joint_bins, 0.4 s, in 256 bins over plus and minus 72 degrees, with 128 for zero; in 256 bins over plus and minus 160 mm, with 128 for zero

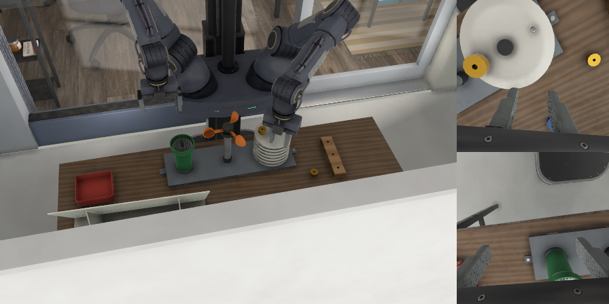R joints -44 -9 -42 120 -28 70 13, 310 -282 172, 0 0 -100, 0 100 0, 110. L joints 1 39 35 87 -40 75 -169, 487 80 143, 0 0 -100, 56 83 0, 38. Torso joints 484. Base. Camera 1418 -252 1262, -63 11 -77, 16 99 1

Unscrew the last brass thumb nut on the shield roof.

128 128 128 128 128 128 128 255 130 126 145 135 125 135 126 87 127 128 128 128
